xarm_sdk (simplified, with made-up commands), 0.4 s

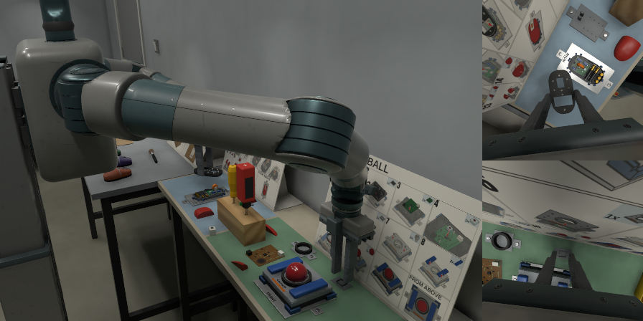R 564 -401 35, 0 0 -100, 6 -100 0, 31. L 494 303 70, 0 0 -100, -77 -64 -1, 60. Base. Camera -13 -1050 656, 41 84 -36, 89 -45 -3
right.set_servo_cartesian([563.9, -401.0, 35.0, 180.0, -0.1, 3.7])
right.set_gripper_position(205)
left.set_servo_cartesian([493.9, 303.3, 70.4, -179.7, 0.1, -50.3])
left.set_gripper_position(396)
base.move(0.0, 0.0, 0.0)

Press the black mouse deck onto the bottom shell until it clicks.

right.set_servo_cartesian([563.7, -400.7, 35.4, 180.0, -0.1, 3.7])
left.set_servo_cartesian([464.5, 234.0, 82.3, -179.9, 0.1, -11.4])
left.set_gripper_position(342)
base.move(0.0, -0.1, 0.0)
